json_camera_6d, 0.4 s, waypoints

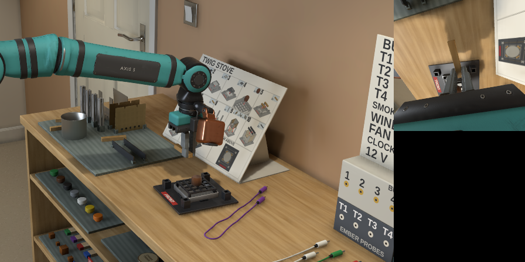R -23 58 1780, -5 93 37, 84 -16 52, 12. Base. Camera 795, 4 -93 -36
{"arm": {"position": [-0.023, 0.058, 1.780], "rotation": [-0.541, -0.332, 0.773, 0.840, -0.164, 0.517], "gripper": 0.012}, "base": [0.000, 0.000, 0.000]}

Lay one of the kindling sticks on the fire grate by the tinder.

{"arm": {"position": [0.028, 0.097, 1.701], "rotation": [-0.461, -0.339, 0.820, 0.887, -0.131, 0.444], "gripper": 0.000}, "base": [0.000, 0.000, 0.000]}
